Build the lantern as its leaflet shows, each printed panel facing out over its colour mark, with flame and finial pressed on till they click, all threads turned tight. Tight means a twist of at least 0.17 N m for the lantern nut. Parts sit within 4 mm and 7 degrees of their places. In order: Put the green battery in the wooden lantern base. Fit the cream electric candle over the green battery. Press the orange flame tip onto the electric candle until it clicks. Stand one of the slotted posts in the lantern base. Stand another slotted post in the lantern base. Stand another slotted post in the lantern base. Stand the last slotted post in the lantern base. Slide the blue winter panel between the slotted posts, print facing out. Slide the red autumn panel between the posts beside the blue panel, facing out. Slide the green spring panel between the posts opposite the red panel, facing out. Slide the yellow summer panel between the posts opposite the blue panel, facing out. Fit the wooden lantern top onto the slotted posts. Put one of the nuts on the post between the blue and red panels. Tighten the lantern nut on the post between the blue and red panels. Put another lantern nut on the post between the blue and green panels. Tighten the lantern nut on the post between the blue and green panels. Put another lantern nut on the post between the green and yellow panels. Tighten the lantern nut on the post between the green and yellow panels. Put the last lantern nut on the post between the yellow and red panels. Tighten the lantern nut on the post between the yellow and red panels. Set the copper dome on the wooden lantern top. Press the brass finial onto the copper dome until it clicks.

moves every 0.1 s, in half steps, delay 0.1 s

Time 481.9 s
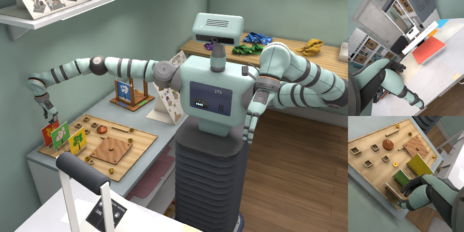C532 R347715581458588521579547461016t513525605i520554605m505554605e414651596 L551627435500600500545500589080t513510603i518411604m503410605e625619473

R501532497
R502534499
R503530501
R503522501
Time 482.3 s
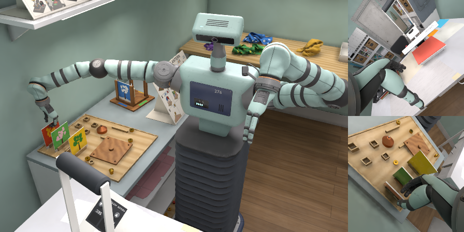C532 R347721581458588520579547461016t513525605i520554605m505554605e413655595 L551627435500600500545500589080t513510603i518411604m503410605e625619473

R504512501t500504500i500499501m500497500
R504502501t500506500i500496501m500495500
Rm500495500
Rt500505500i499493500m500495500
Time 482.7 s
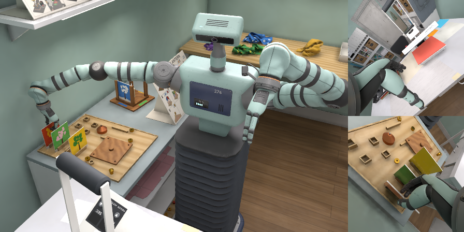C532 R347725581458588520579547461012t513528605i521553606m505552605e413657594 L551627435500600500545500589080t513510603i518411604m503410605e625619473

Rt500505500i499493499m500495500
Rt500505500i500493499m500495500
Rt500504499i500497499m500499499
Rt501510496i499496498m500497497
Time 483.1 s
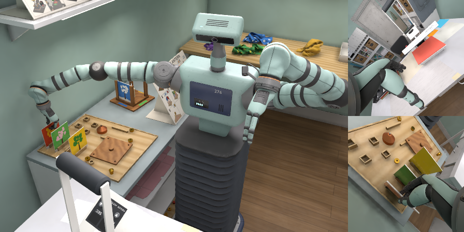C532 R347725581458588520579547461004t513530606i521547606m505547606e413657594 L551627435500600500545500589080t513510603i518411604m503410605e625619473

R503498501t502515494i498494497m500495496
Ri498492497m499494497
R503496501t501512495m499493497
R503492501
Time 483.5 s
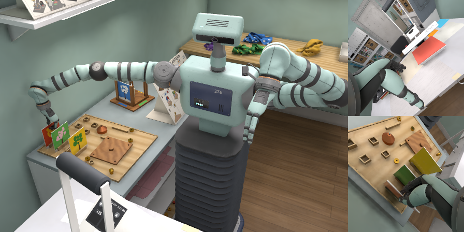C532 R347725581458588520579547461001t513534604i520547606m505548605e413657594 L551627435500600500545500589080t513510603i518411604m503410605e625619473

R501488502
R501482502
R503478501
R503470501
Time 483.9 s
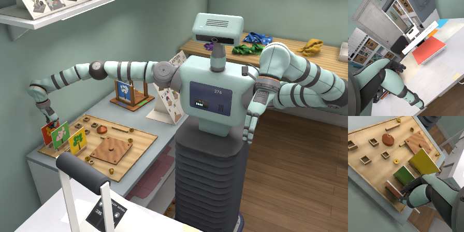C532 R347723581458589520579546461001t513533604i520547606m505548605e413656594 L551627435500600500545500589080t513510603i518411604m503410605e625619473

R501466502
R503476501
hold
R503496501
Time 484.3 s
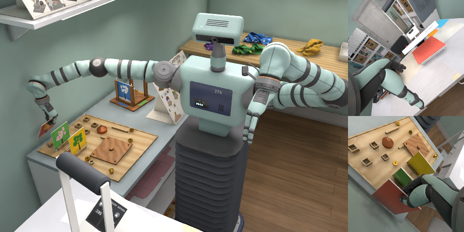C532 R347718581458588520579547461000t513535603i520546605m505547605e414653595 L551627435500600500545500589080t513510603i518411604m503410605e625619473

hold
R507492502500498500500
R518468504499488498500
R532440507499478496500
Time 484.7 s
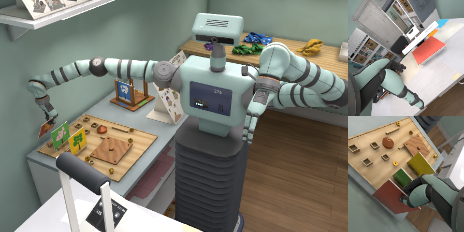C532 R347717581458588520580547463000t513535603i520546605m505547605e414653596 L551627435500600500545500589080t513510603i518411604m503410605e625619473

R547420513498466494500
R556408518498458494500
R560404519499452492500
R562406518498448490500
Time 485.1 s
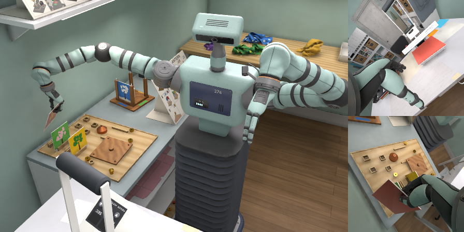C532 R357700583457590507589544485000t513535603i520546605m505546605e419640608 L551627435500600500545500589080t513510603i518411604m503410605e625619473

R563412520500444489500
R566418523502440489500
R564430524504440488500t501509497i498493497
R562444524504440488500
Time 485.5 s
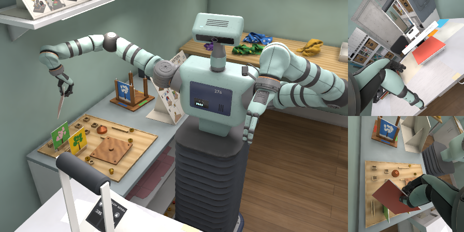C532 R371682587464593490589538525000t513535603i520546605m505546605e426633620 L551627435500600500545500589080t513510603i518411604m503410605e625619473

R558462524504438488500
R556480524507438489500e528488530
R552502526509440490500
R546522526509442490500
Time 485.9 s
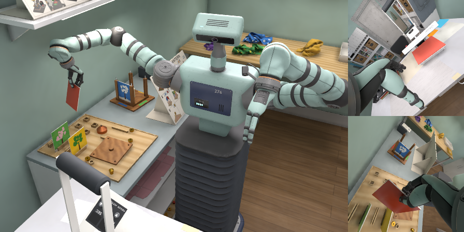C532 R383676592478595480570530565000t513535604i520545605m505546605e433629628 L551627435500600500545500589080t513510603i518411604m503410605e625619473

R537540525507448491500
R528546520506458494500
R517528511503476497500
hold
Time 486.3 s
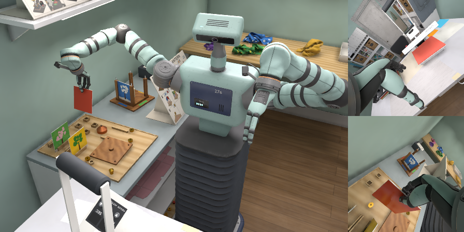C532 R390684596489597480546523586000t513535604i520545605m505546605e438627633 L551627435500600500545500589080t513510603i518411604m503410605e625619473

hold
R503496501500500500500
B500500499
B501502492
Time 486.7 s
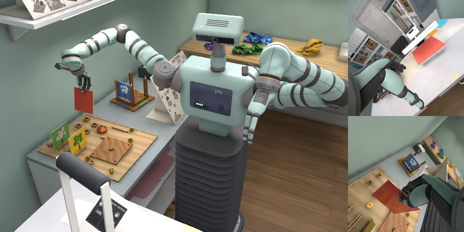C532 R390685597491598480543522587000t513535604i520545605m505546605e438627633 L551627435500600500546500589080t513510603i518411604m503410605e625619473

B502507480
B503512466
B504516453
B506520442
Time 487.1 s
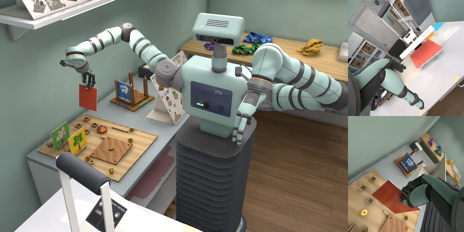C532 R395686607489598481550522584000t513535604i520545605m505546605e444627637 L543627433500600500552500585080t513510603i518411604m503410605e621619467

B507523434
B507524430
B507525428
B507524429
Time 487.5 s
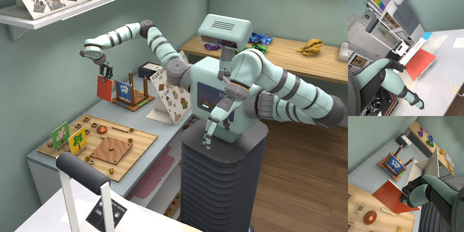C532 R414685628485598483566522572000t513535604i520545605m505546605e466627649 L524627428500600500568500573080t513510603i518411604m503410605e607619447

B506522435
B505519443
B504516453
B503512466
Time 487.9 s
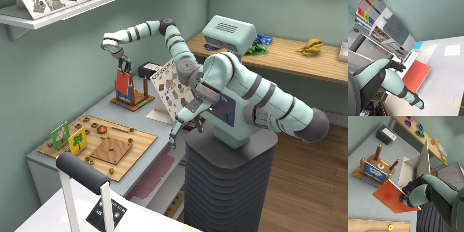C532 R434685645482597487578522558000t513535604i520545605m505546605e491627656 L504627428500600500581500559080t513510603i518411604m503410605e588619431

B502507480
hold
hold
hold
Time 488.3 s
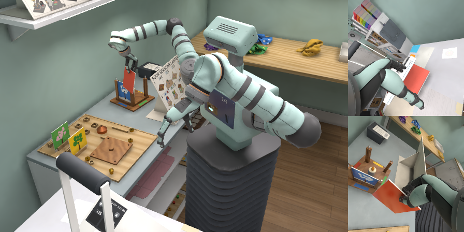C532 R440685649482598487581522554000t513535604i520545605m505546605e500627657 L499627429500600500584500554080t513510603i518411604m503410605e581619426

hold
hold
hold
hold
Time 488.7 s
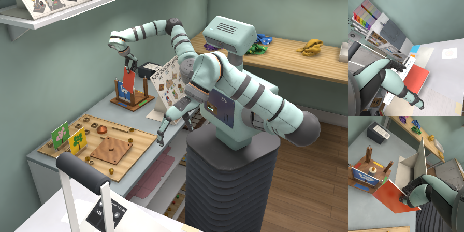C532 R440685650482598487581522554000t513535604i520545605m505546605e500627657 L499627430500600500584500554080t513510603i518411604m503410605e581619426

R503496500
hold
hold
R499494520501474498500
R496490539503448497500
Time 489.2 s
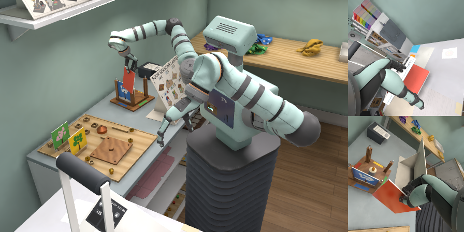C532 R440685650482598487581522554000t513535604i520545605m505546605e500627657 L499627430500600500584500554080t513510603i518411604m503410605e581619426

R495486543505440497500
R493486539505438497500
R490486536505438497500e519494503
R489484535507440498500e519498503
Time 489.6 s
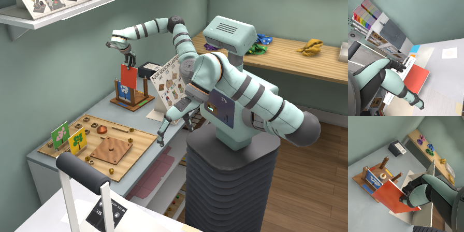C532 R438684658491598484552518583000t512535604i520545605m505546605e503624657 L499627430500600500584500555080t513510603i518411604m503410605e581619426

R486486535510440498500e520498504
R483488535511440499500
R479490540510438501500
R478492547509438502500
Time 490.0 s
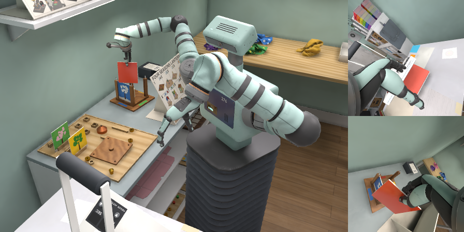C532 R435681665499599487515513598000t512535604i520545605m505546605e507624657 L499627429500600500584500555080t513510603i518411604m503410605e581619426

R476492556509440505500
R477494564508440506500e527520512
R476498572506438505500e521528515
R475500576506440505500e514530514
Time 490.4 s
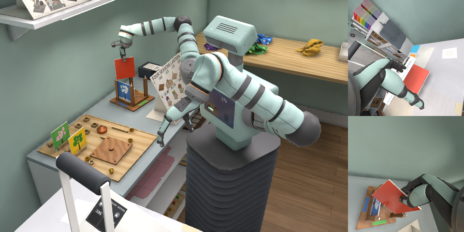C532 R430680677503600494469506595000t512535604i520545605m505546605e512625659 L499627429500600500584500554080t513510603i518411604m503410605e581619426

R477500577503444505500e504532514
R481502573503450505500e495532512
R487508552503464505500e494526508
R495514530502480504500e496520505
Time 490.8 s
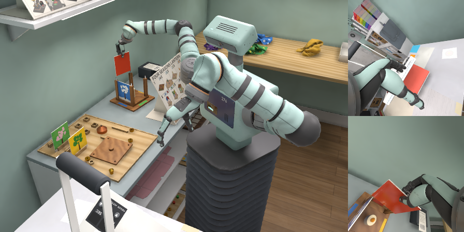C532 R424681693502600498431503573000t512535604i520545605m505546605e512632662 L499627430500600500584500554080t513510603i518411604m503410605e581619426

R500508513
R502500501502498501500
hold
hold
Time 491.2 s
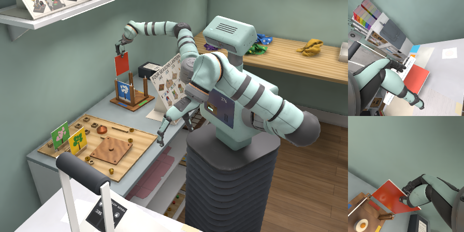C532 R422684699501600500422500563000t512535604i520545605m505546605e511635662 L499627430500600500584500555080t513510603i518411604m503410605e581619426

R507500498502502501500
R510504498502504501500
R508510499
R504516498
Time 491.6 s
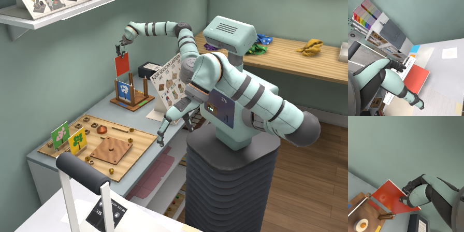C532 R423685699500600501423499564000t512535604i520545605m505546605e512635662 L499627430500600500584500555080t513510603i518411604m503410605e581619426

R501514498
R503510500
hold
hold
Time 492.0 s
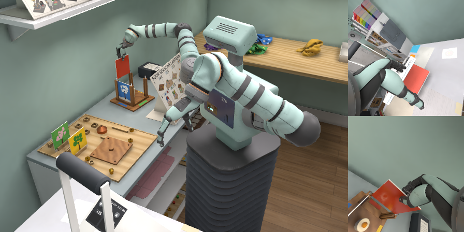C532 R423689699500600501423500564000t512535604i520545605m505546605e512635663 L499627430500600500584500554080t513510603i518411604m503410605e581619426

hold
hold
hold
R501498498
R501500498500502500500
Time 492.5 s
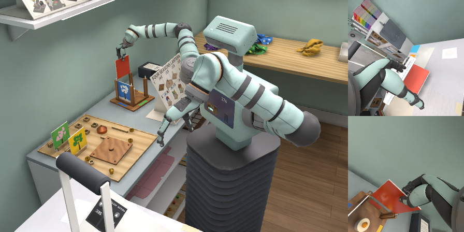C532 R423689699500600501423500564000t512535604i520545605m505546605e512635663 L499627430500600500584500555080t513510603i518411604m503410605e581619426

R503502500
R504502498
R504500498
R503498500
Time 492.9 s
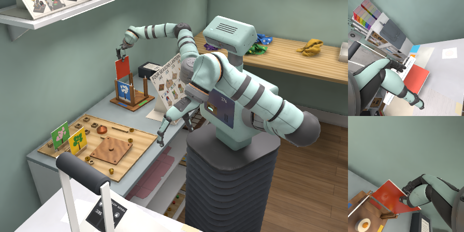C532 R423691699500600501424500564000t512535604i520545605m505546605e511635663 L499627430500600500584500555080t513510603i518411604m503410605e581619426

hold
hold
R504508498
R504522498
R503534500
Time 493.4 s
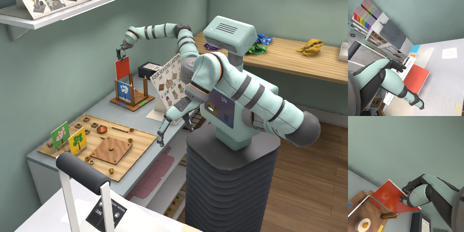C532 R423692699500600501424500565000t512535604i520545605m505546605e511636663 L499627430500600500584500555080t513510603i518411604m503410605e581619426

R503542500
R501546498e488502498
R503546497e484496497
R504546498e480496496
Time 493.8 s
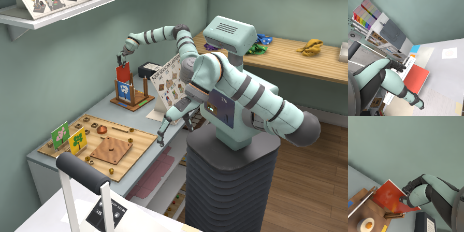C532 R423700699500600501424500564000t512535604i520545605m505546605e509637663 L499627430500600500584500554080t513510603i518411604m503410605e581619426

R504544501e480500496
R503542500e478500495
R504538498e477498493
R504532498e478500495
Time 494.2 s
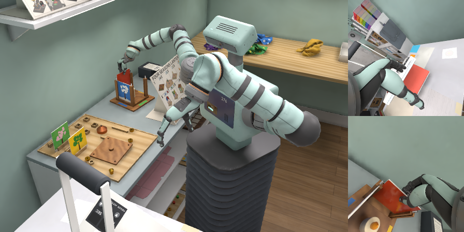C532 R423713699500600501424500565000t512535604i520545605m505546605e504637662 L499627430500600500584500554080t513510603i518411604m503410605e581619426

R503524500
R503514500
R504510498
hold
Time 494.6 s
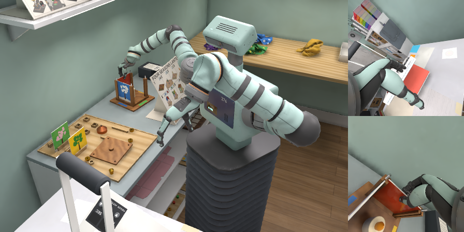C532 R423719699500600501424500565000t512535604i520545605m505546605e500637661 L499627430500600500584500554080t513510603i518411604m503410605e581619426

Rt500509497i499495498m500494497
R503496500
hold
Rt500507498i499496499m500495498
Rt500502499i500499499m500498499
Rt500499500i500501500m500501500
Rt500499500i500501500
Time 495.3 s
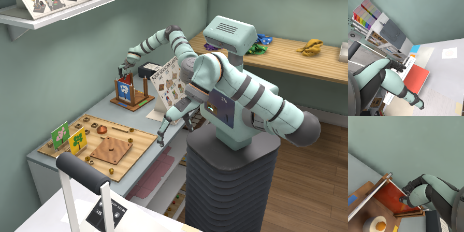C532 R423720699500600501424500564000t512534604i520546605m506546605e500637661 L499627430500600500584500555080t513510603i518411604m503410605e581619426

Rt500498500i500502500m500502500
Rt500498500i500503500m500503500
Rt500496500i500504500m500504500
Ri500504500m500503500
Rt501496500
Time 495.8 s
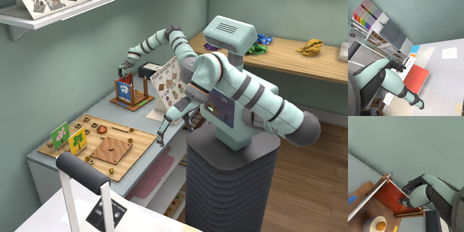C532 R423720699500600501424500565007t512530604i520550605m506550605e499637661 L499627430500600500584500555080t513510603i518411604m503410605e581619426

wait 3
Rm500501500
hold
hold
R503462500t500498500i500502500m500502500
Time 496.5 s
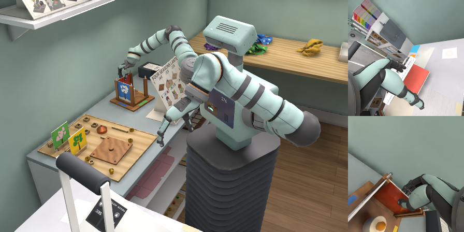C532 R423720699500600501424500565012t513527604i520552605m506552605e499637661 L499627430500600500584500555080t513510603i518411604m503410605e581619426

R498432493500498503500
R478432461499492502500
R457444427500488500500
R447460405500486500500
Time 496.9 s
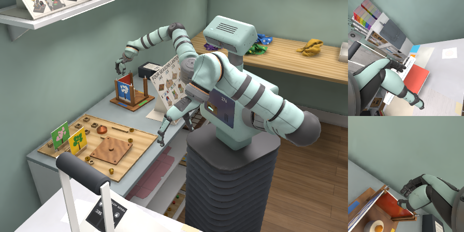C532 R420708693499600500421499562015t513526604i520553605m506554605e503634661 L499627430500600500584500555080t513510603i518411604m503410605e581619426

R446474397500486500500
R451484393500490500500
R457492393498492499500e464506490
R460498393498492499500e459510489
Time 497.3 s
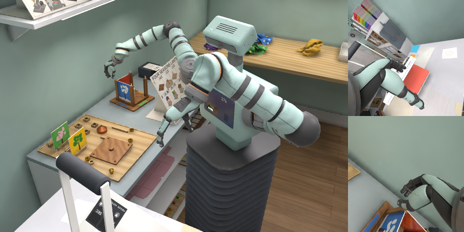C532 R408704671500600501416499555015t513526604i520554605m506554605e498632659 L499627429500600500584500555080t513510603i518411604m503410605e581619426

R461500391499494502500e453510484
R461506391
R460508393500498500500
R457510393500496500500
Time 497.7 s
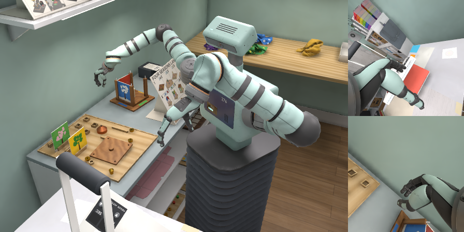C532 R398706647500600501414500552015t513526604i520554605m506554605e487634655 L499627430500600500584500555080t513510603i518411604m503410605e581620426

R457510393
R454510393
R453510395500498500500
R451508396500496500500e429520438
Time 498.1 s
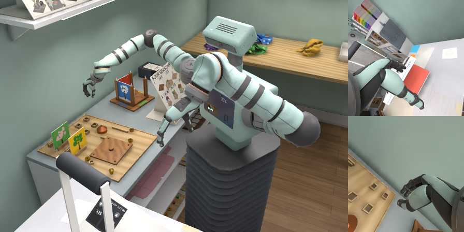C532 R388709623500600501414500550015t513526604i520554605m506554605e472638647 L499627429500600500584500555080t513510603i518411604m503410605e581619426

R451506396499496502500e433518430
R449506396499496502500e437520423
R447506398e439526414
R445504401500496503500e445526410
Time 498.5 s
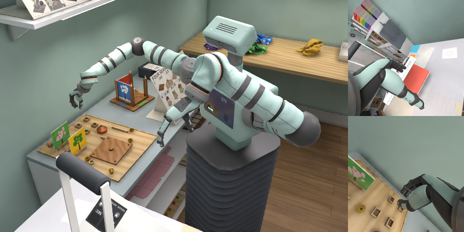C532 R376711600501600500412501548015t513526604i520554605m506554605e457643632 L499627429500600500584500555080t513510603i518411604m503410605e582619426

R445504404500494503500
R450500413
R456500429499496502500
R469508450
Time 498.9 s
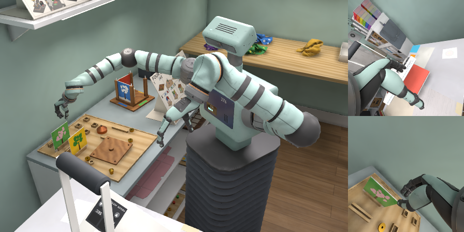C532 R365712582501600500411501546015t513526604i520554605m506554605e447648611 L499627429500600500584500555080t513510603i518411604m503410605e582619426

R484514473500498503500
R493510489
hold
hold
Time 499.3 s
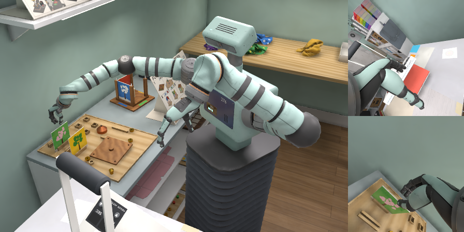C532 R360715574501600500410501544015t513526604i520554605m506554605e445653601 L499627429500600500584500554080t513510603i518411604m503410605e582619426

hold
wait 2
R503496503
R502496504
hold
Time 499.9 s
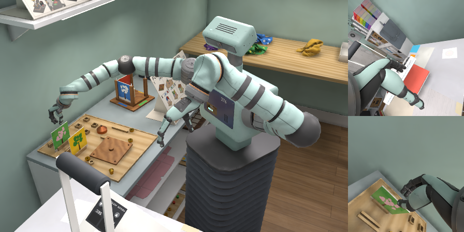C532 R360715574500600500410500544015t513526604i520554605m506554605e445653601 L499627429500600500584500555080t513510603i518411604m503410605e582619426

hold
hold
R504512498
R503528497500498500500
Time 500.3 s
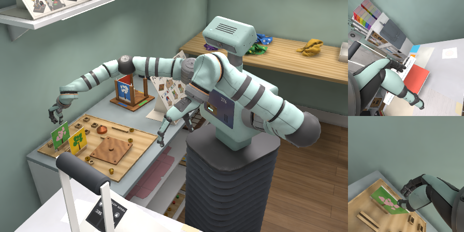C532 R360715575500600500410500544015t513526604i520554605m506554605e445653601 L499627429500600500584500555080t513510603i518411604m503410605e582619426

R501534498
R503532500
R504524501
R504514501t500501500i500498500m500498500
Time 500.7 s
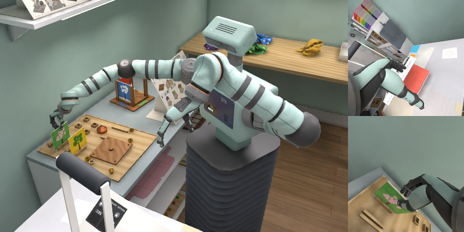C532 R360723574500600500410500544015t513526604i520554605m506554605e444657600 L499627429500600500584500554080t513510603i518411604m503410605e582619426

R504506501t500503500i500496500m500496500
Ri500496500
R503496500i500495500m500496500
Rt500503500i500495500m500496500
